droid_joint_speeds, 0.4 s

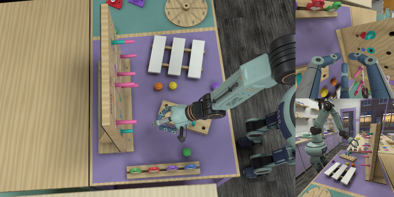R joints 0 32 123 2 -29 41, 579 -5 162, 75 -1 -67, 49 -67 56, 24, tips 0 -20 147, 17 10 146, -18 10 146. Torso joints 302. Base. Camera 573 342 1368, 3 -35 -94, -100 6 -6

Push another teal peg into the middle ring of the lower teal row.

[0.10, -0.16, -0.20, -0.18, 1.30, 0.46, 0.82, 0.000, 0.000, 0.000, 0.000, 0.000, 0.000, 0.000, 0.000, 0.000, 0.000, 0.000, 0.000, 0.000]
